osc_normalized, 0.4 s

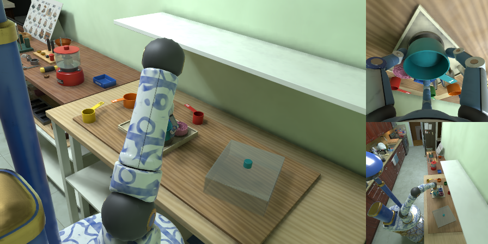R 482 341 944, 13 16 -98, -19 97 14, 86, tips 0 -52 146, 44 24 146, -44 24 146. Base. Camera -216 -367 1585, 65 55 -52, 68 -73 6

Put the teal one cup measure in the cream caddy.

[0.002, 0.000, -0.065, -0.070, -0.007, 0.000, 0.01, 0.006, 0.002, -0.007, 0.000, 0.000, 0.000, -0.008, -0.003, 0.000, 0.000, 0.000, 0.000]
